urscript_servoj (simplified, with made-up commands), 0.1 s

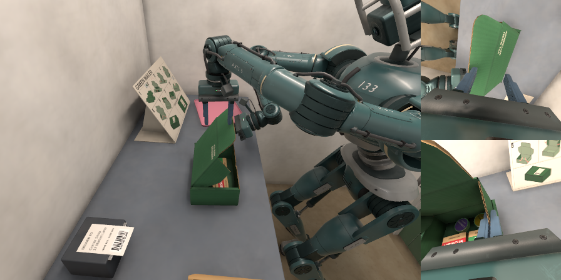R joints 91 28 -116 124 -165 88 115, 495 -88 125, 88 -2 -47, -4 -100 -2, 2. L joints 107 11 -94 69 107 -97 -32, 510 24 258, -3 0 -100, 100 -1 -3, 60. Torso joints 343. Base. Camera 545 628 615, -2 -81 -58, -100 1 2
right: servoj([1.5969, 0.4952, -2.0299, 2.1673, -2.8753, 1.5357, 2.0078])
right: rq_move(250)
left: servoj([1.8745, 0.1894, -1.6323, 1.2056, 1.8759, -1.6852, -0.5520])
left: rq_move(117)
set_torso([0.343])
set_base([0.000, 0.000, 0.0000])

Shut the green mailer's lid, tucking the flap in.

right: servoj([1.5936, 0.4940, -2.0217, 2.1539, -2.8558, 1.5258, 2.0037])
right: rq_move(255)
left: servoj([1.8461, 0.2183, -1.6678, 1.2888, 1.8742, -1.6304, -0.5203])
set_base([0.000, 0.000, 0.0001])
